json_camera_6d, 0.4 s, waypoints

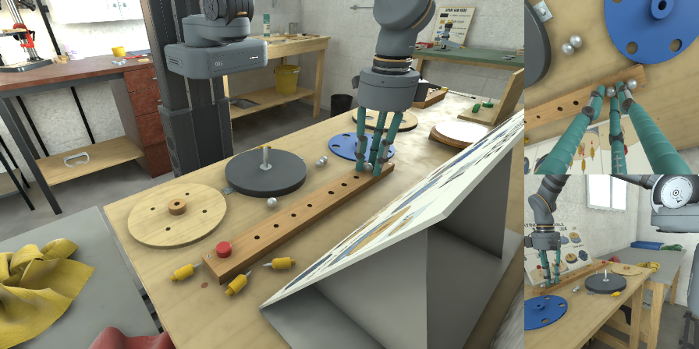R 236 -21 610, 2 84 54, 51 -47 72, 28. Base. Camera 1213, -3 -84 -54
{"arm": {"position": [0.236, -0.021, 0.610], "rotation": [-0.861, -0.258, 0.439, 0.509, -0.474, 0.718], "gripper": 0.028}, "base": [0.000, 0.000, 0.000]}

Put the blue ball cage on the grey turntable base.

{"arm": {"position": [0.240, -0.059, 0.615], "rotation": [-0.861, -0.258, 0.439, 0.509, -0.474, 0.718], "gripper": 0.059}, "base": [0.000, 0.000, 0.000]}
